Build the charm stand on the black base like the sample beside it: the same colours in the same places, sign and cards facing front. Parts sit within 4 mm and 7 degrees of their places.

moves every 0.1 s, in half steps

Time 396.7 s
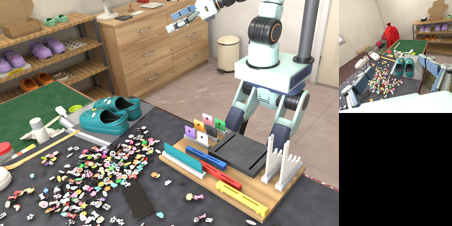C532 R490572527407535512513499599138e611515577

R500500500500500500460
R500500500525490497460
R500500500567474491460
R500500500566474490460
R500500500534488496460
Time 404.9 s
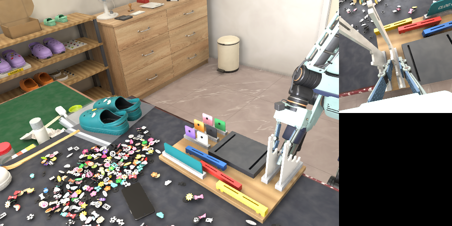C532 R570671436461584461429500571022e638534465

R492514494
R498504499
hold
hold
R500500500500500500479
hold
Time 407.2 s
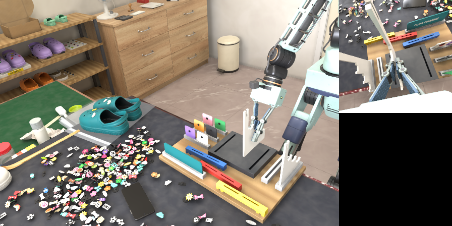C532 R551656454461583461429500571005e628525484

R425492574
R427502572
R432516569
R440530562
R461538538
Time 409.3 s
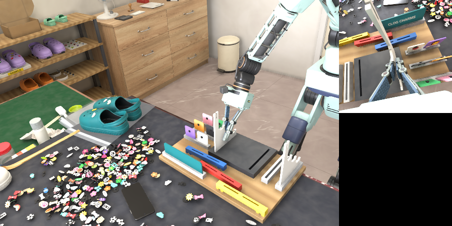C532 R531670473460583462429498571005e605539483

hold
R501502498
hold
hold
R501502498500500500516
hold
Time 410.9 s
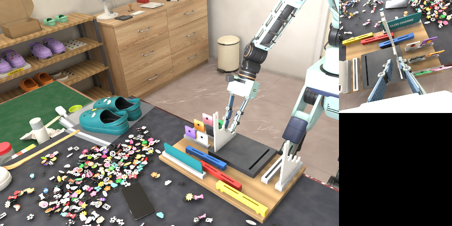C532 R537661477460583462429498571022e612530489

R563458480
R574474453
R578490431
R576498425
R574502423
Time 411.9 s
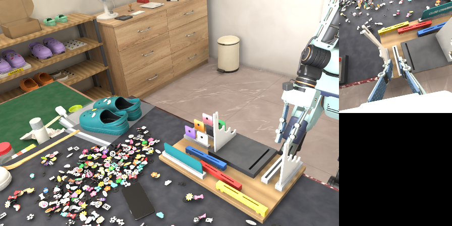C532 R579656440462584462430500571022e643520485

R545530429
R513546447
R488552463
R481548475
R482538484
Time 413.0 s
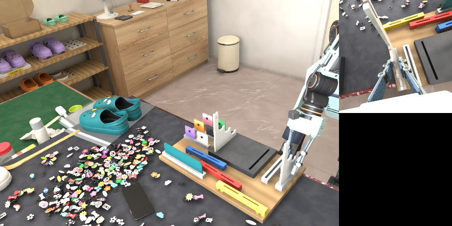C532 R578672427462584462430500571022e643535463

R500498500500498500478
hold
R500500500500500500500
hold
hold
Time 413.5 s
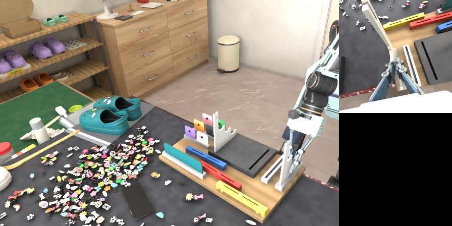C532 R578672427462584462429500571006e643535463

hold
hold
hold
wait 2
R500488500
R500468500
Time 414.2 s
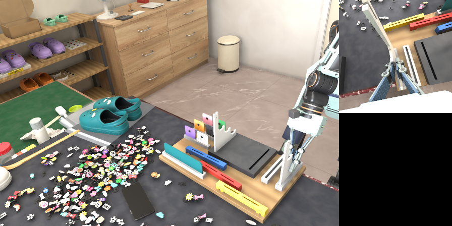C532 R578670427462584462429500570005e643534464

R491450508
R475442526
R453446547
R438464564
R430488567
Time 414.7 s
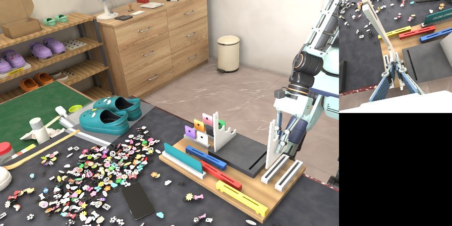C532 R567658438462584462429500571005e636524481

R434512563
R451528548
R475536526
R491530508
R498514499
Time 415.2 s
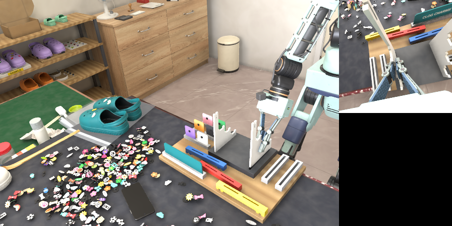C532 R558665446462584462429500571005e626528479

hold
hold
R500500500
R500504500
R499508502
R500510500
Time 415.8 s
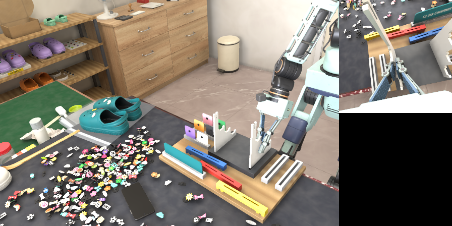C532 R558666446462584462429500571005e625529478

R500512500
R500512500
R500512500
R500510500
R500510500
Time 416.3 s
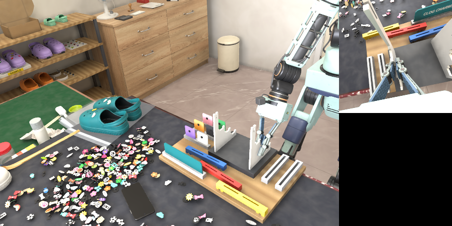C532 R558669446462584462429500571005e624532475

R502512501
R500510500
R500506500
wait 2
R500500500
hold
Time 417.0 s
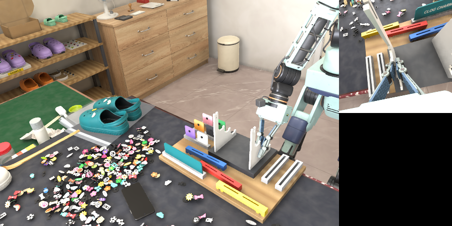C532 R558671446462584462429500571005e624533473

hold
hold
R500500500500500500527
hold
hold
hold
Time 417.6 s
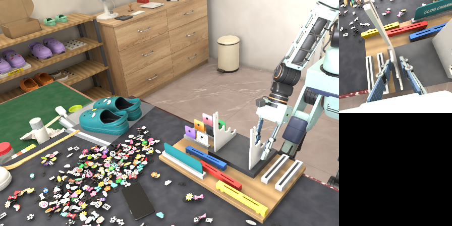C532 R558671446462584462429500571033e624533473

hold
hold
hold
hold
R502496501
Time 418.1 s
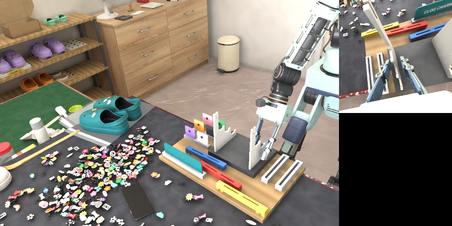C532 R558671446462584462429500571033e624533473

R510480510
R518460519
R526438528498504499500
R523426533500510500500
R496426532500522500500
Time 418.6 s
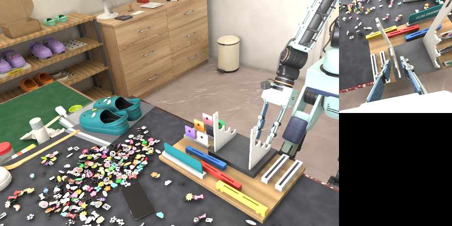C532 R563656453459584464433500575033e631523486

R469434524500532500500
R451448511500536500500
R447460500500538500500
R445468493502538501500
R446476488500538503500
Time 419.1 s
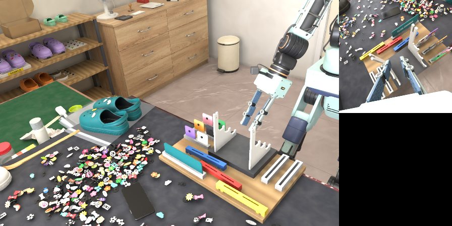C532 R549644454449584480463500593033e634518496

R449482484500538503500
R450488479499538502500
R453494476499538502500
R455498473500536503500
R458500470500536503500
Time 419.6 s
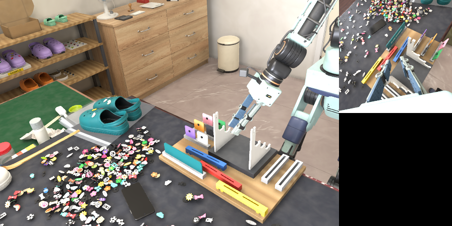C532 R537642448445583499498500600033e630523485

R459506468502536501500
R464512468502536501500
R467518464500538503500
R472522464500538503500
R475528463500538503500
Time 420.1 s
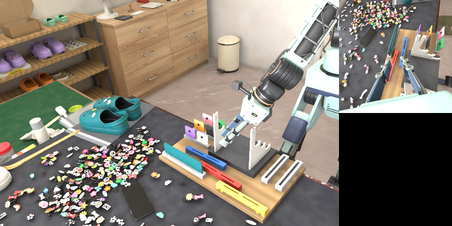C532 R528646438447583519533499594033e623536469

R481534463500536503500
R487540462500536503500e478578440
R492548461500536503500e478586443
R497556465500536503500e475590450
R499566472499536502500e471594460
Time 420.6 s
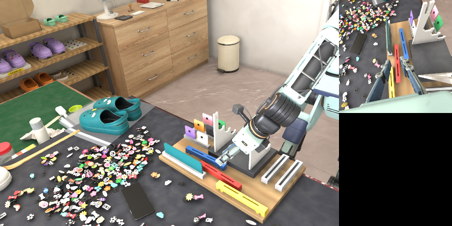C532 R526659428456582537564499577033e616559454

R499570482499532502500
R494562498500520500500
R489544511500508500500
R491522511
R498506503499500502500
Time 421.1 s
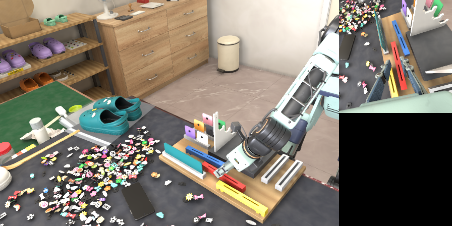C532 R524671429462582543574499568033e610574450

hold
hold
R517492488
R534492476498500499500
R545514474
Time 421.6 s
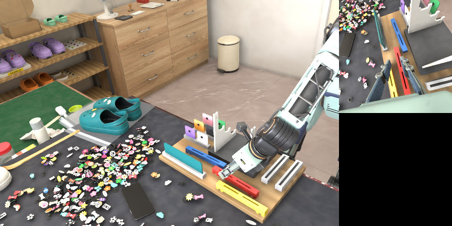C532 R529670425461582542574500568033e613573449

R542540485498500499500
R522548494
R498538506
R492522507
hold
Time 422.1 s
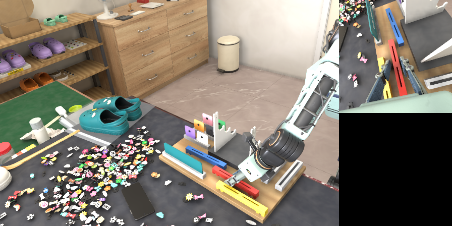C532 R532680425462582542574500568033e614576447

R500500500
hold
R499498502
R498480506
R498466506
R510476490
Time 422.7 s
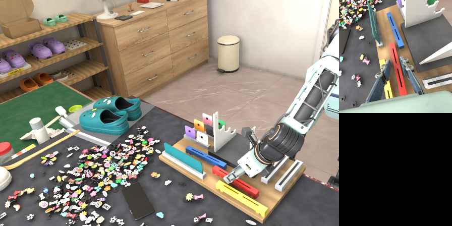C532 R532675426462583541574500568033e614573448

R524502476500498500500
R514522485
R498528503500500500500
R490520510
hold
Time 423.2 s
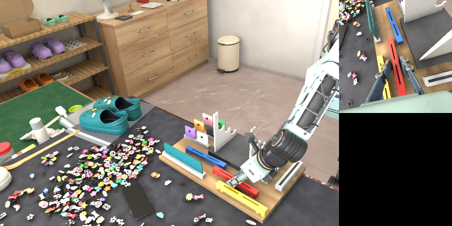C532 R534680424462583541573500568033e615576447

hold
hold
R500500500500500500467
hold
hold
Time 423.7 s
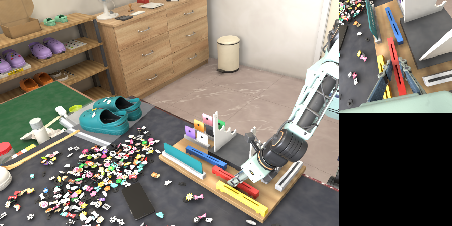C532 R534680424462583541573500568020e615576447

hold
hold
hold
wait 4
R500496500
R500478500
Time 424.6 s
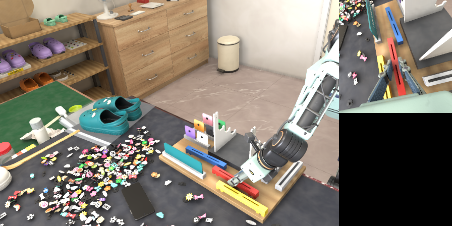C532 R534679424462583541573500568020e615576447

R500452500
R497424500
R494404501
R495394506
R499392512
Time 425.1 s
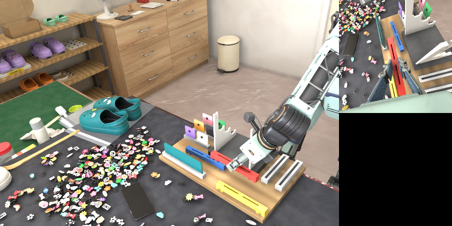C532 R533658424461583541573500568020e617563451

R506398522
R514400531e531432529
R526406545
R540420559
R549446573
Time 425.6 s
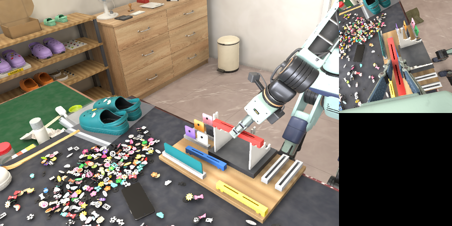C532 R539633435461583540573501568020e626542461

R557472580501500498500
R559502584501498498500
R559528584
R553552576
R543568566501500498500
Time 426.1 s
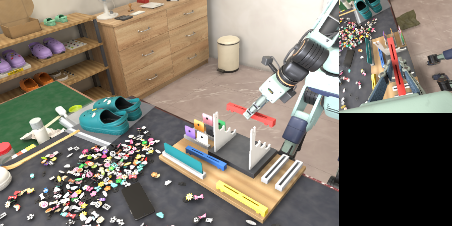C532 R554635457460583540572501570020e637527474

R530584556501498498500
R522594547
R506596532e488540453
R494592518e483550447
R491576508500498500500e481544455
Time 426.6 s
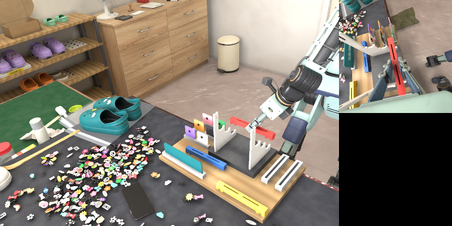C532 R557660468461583540571500570020e634535465

R495552504e485532471
R498526499
hold
R500498500
hold
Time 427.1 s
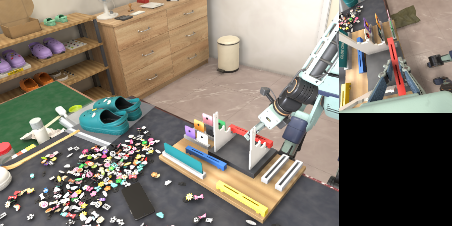C532 R556667468460583540571500571020e632539461

R500500500
R500504500
R500510500
R500512500
R500510500
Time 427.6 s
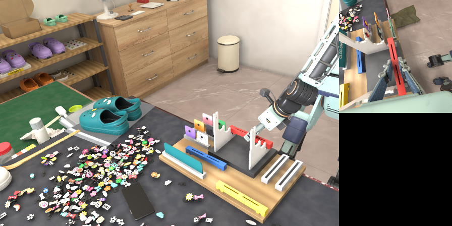C532 R556669468460583540571500571020e632541460

R500510500
R500510500
R500510500
hold
hold
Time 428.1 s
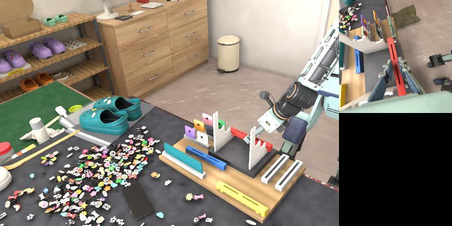C532 R556671468460583540571500571020e631542459

hold
R500502500500500500513
hold
hold
hold
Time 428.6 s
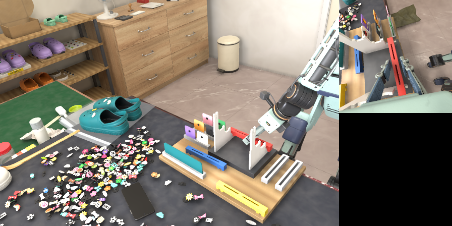C532 R556672468460583540571500571033e631542459

hold
hold
R501494498
R510478490
R521458476
R536438460
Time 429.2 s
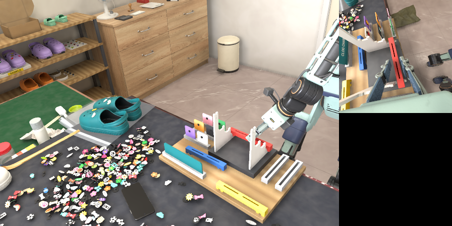C532 R560665465460583540571500571033e634539461

R542428446
R539430429
R526444417
R506464401
R487484396
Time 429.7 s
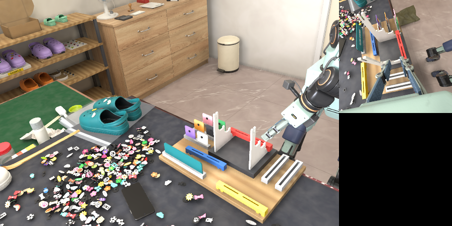C532 R566650443460583540571500571033e640534464

R469504396
R458516397
R452526405
R448534407499498502500
R443542410
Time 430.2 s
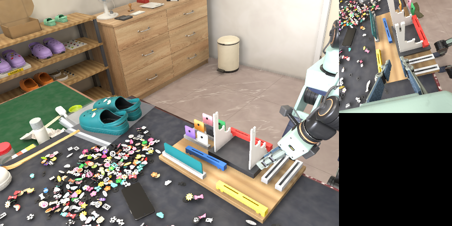C532 R555656416460582540571499571033e630554450

R439546418
R440550431
R443554443
R455552470
R468546496
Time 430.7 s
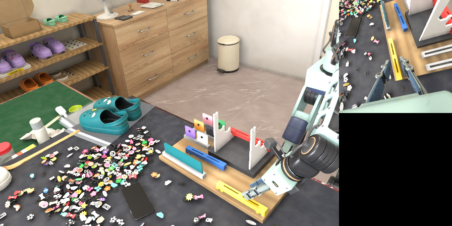C532 R541669402461583540571499570033e617585443

R484524505
R493508502
hold
hold
R490518510
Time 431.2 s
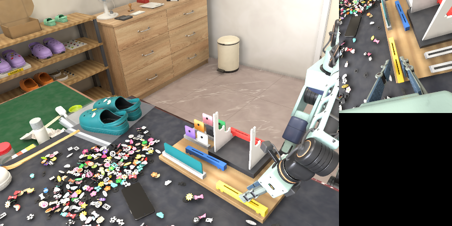C532 R540671402460583539570500571033e615587443

R483534519
R480542523
R484536518
R490522510
hold
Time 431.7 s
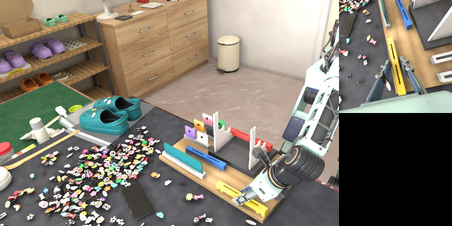C532 R536680406460583540571500571033e613591444

hold
R500498500500500500467
hold
R500500500
hold
hold
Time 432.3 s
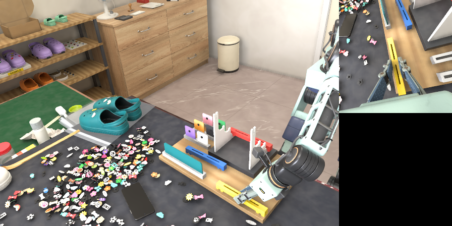C532 R536679406460583540571500571020e613590444

hold
hold
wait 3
R500498500
R500478500
R499454502
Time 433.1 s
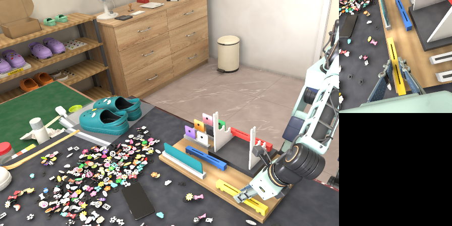C532 R536676406460583540570500571020e613589444

R498426509
R499414522e517424511
R501404531
R505404539
R508406549
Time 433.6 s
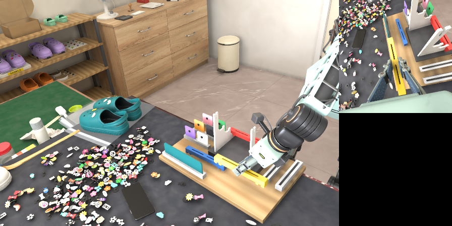C532 R536652414459583539570501571020e618568448

R510410556
R514418561
R516424568
R520436576
R522450586
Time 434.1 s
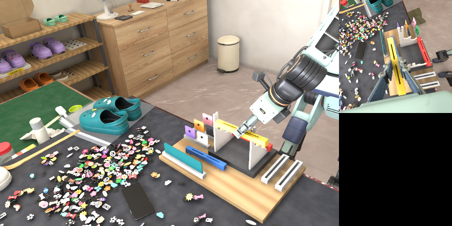C532 R540632433459583539570501571020e626543461

R528470592
R531488594
R530516592
R531542584
R526566568e512496501
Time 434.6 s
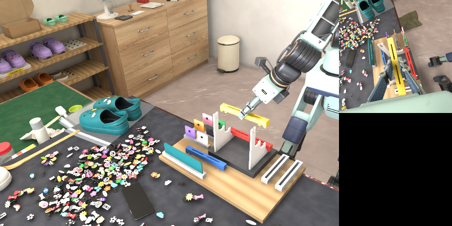C532 R548636458459582539570501571020e633529474

R521582549
R510590523
R502588504
R500570497
R499550494
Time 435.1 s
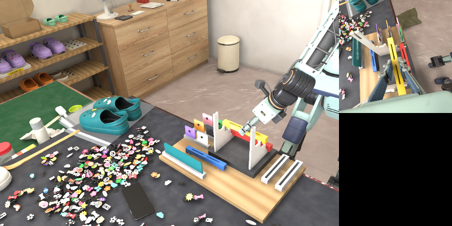C532 R550658462460582540571500571020e630536465

R500526497
hold
hold
hold
hold
R501504498
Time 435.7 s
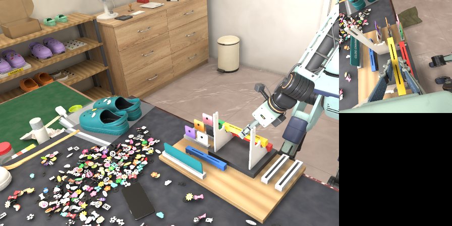C532 R550660462460582540570500571020e629538464

R501508498
R500512500
R500510500
R500510500
R500512500
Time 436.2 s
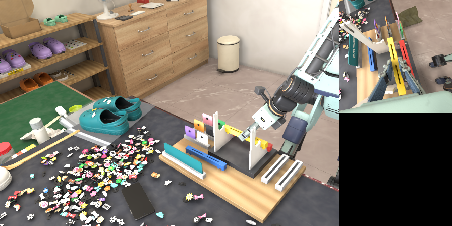C532 R550662461460582540570500571020e629540462

hold
R500504500
hold
hold
R500500500
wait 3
R500500500500500500513
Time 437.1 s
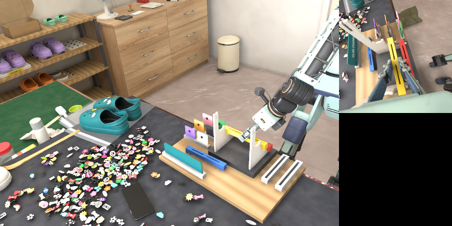C532 R550663461460582540570500571020e629540462

hold
hold
hold
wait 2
R501498498
R507484490
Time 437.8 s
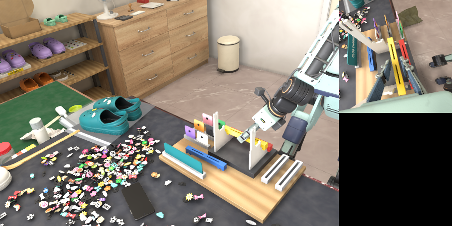C532 R550663461460582540570500571033e629540462

R515466484
R505440486
R487422497
R463416512497502498500
R449416524496502495500
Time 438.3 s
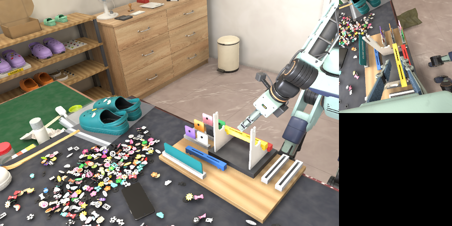C532 R548646460460583539571501571033e631532471

R436422531492500491500
R430432532487498487500
R419446533484498485500
R411466530482498481500
R411504520480498480500
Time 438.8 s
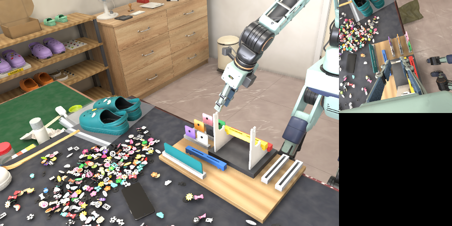C532 R528630468472592528570500571033e618529485

R415540508479496479500
R425568495479496479500
R437582487479498481500
R449592484481498483500
R457598484482498484500
